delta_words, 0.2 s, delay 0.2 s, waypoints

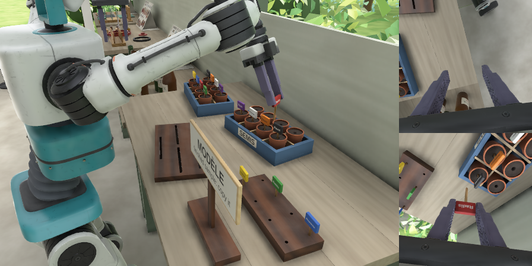R 216 348 828, 34 91 -25, 63 -2 78, 39. L -327 240 1201, 0 100 0, -98 0 -22, 65. Base. Camera 563, -1 49 87, 100 2 0

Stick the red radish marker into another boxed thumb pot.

R right 9 down 1 away 53 ccw 18 tipright 1 close 39 L left 1 B500500500
